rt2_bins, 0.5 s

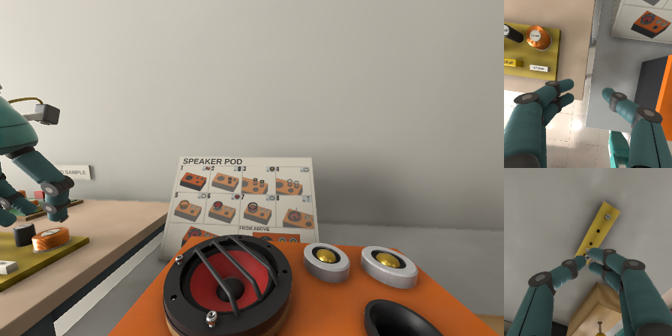R 490 -540 96, 4 0 -100, -85 -52 -3, 3, tips 0 -11 145, 12 10 146, -12 8 146. L 389 325 200, 29 6 -95, 8 -100 -4, 40, tips 0 29 146, 12 -28 147, -12 -28 147. Base. Camera 200 9 291, 98 9 -15, 10 -100 0

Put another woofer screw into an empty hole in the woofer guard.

0 140 216 145 123 111 163 251 128 128 128 128 128 128 128 128 128 128 128 128 128 128 128 174 128 128 128 128 128 128 128 128 128 128 128 128
